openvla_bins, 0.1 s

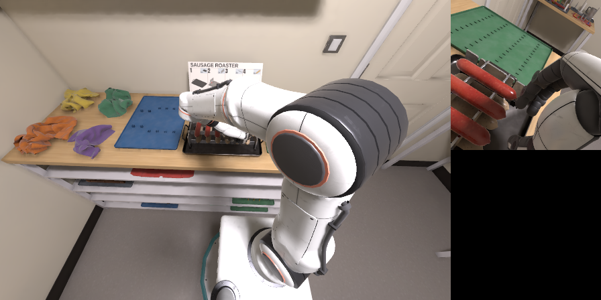R 48 -61 738, 8 44 90, 99 -12 -3, 43, tips 21 35 177, 34 98 178, 9 98 178, -14 57 94, -30 55 85. Base. Head 3 53. Camera 1535, 0 -60 -80

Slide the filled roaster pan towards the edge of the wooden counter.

114 135 132 132 125 127 79 128 128 128 128 128 128 128 128 128 128 128 128 128 128 128 128 128 128 128 128
